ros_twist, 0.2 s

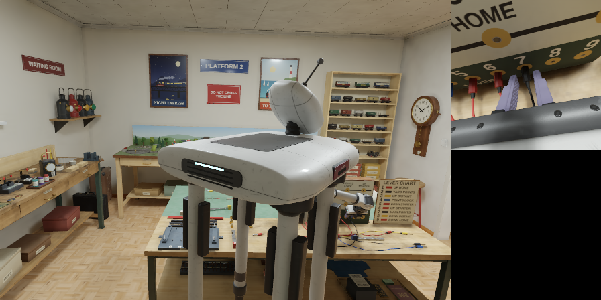R 979 -52 71, 54 45 -71, 65 -76 1, 26. Base. Camera -677 -382 766, 76 61 -20, 63 -78 3

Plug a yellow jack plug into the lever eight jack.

twist: {linear: {x: -0.129, y: -0.085, z: 0.189}, angular: {x: -0.03, y: 0.05, z: -0.10}}
gripper: {position: 0.026}
cmd_vel: {linear: {x: 0.000, y: 0.000}, angular: {z: 0.00}}
